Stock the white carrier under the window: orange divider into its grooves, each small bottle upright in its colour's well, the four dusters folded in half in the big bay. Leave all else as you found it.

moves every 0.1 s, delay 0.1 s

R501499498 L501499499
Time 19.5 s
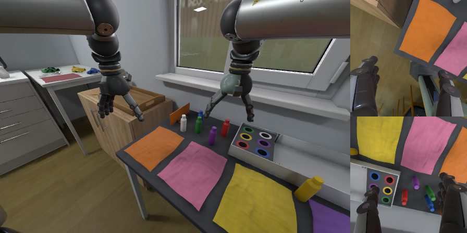C532 R546554345500600500404500528126t500425645i523574647m500574647r477574647e563488269 L449556347501600500596499471126t500576645i523426647m500426647r477426647e407486286 E517532

E490503
E465510
R500500499 E431518
E402526
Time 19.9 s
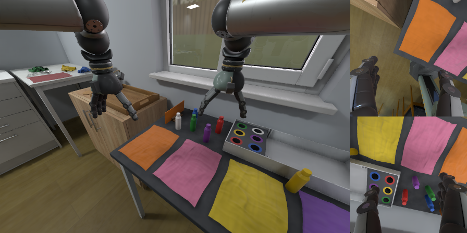C533 R531553350500600500401500516126t500425645i523574647m500574647r477574647e557487277 L435555340501600500599499483126t500576645i523426647m500426647r477426647e400486274 E510533

E386531
E390530
E412524
E446515
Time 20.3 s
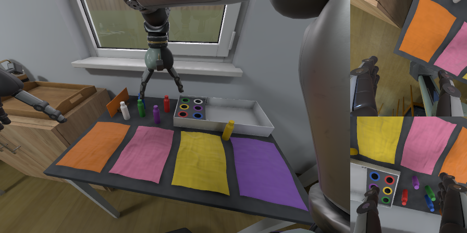C541 R473550353500600500404500470126t500425645i523574647m500574647r477574647e529484299 L391552301501600500596499529126t500576645i523426647m500426647r477426647e390483227 E483541

L501499499
hold
hold
hold
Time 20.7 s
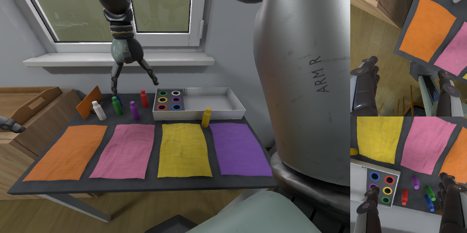C542 R462550350500600500407500462126t500425645i523574647m500574647r477574647e523484302 L385552292501600500593499537126t500576645i523426647m500426647r477426647e391482217 E478542

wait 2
R502499499
R502495499e499497501 L501495499e500496502
R501489499e499491501 L501489499e500490502
R501483499e498484501 L502482499e500483502
R502478499e497481500 L502477499e501479502
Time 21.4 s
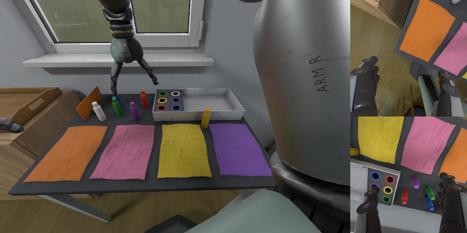C542 R462549350500600500407500462126t500425645i523574647m500574647r477574647e523483302 L385552291501600500593499537126t500576645i523426647m500426647r477426647e391481217 E478542

R502473500e495479497 L502472500e503477503
R501474500e495480497 L501474500e503478503
R501478500e497481499 L501478499e501479503
R501480499e498481501 L501480499e500480502
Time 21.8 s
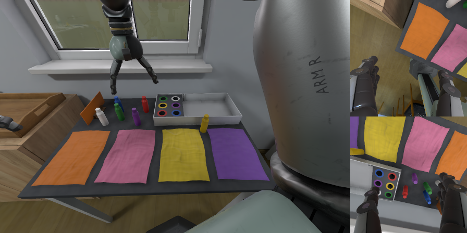C542 R462548350500600500407500462126t500425645i523574647m500574647r477574647e522482301 L385550291501600501593499537126t500576645i523426647m500426647r477426647e392480217 E478542

R501479499e498481501 L502479500e500480502
R502479499e498481501 L502479500e500480503
R502480499e499481501 L502479499e500480503
R501479499e498481500 L501478499e500480502
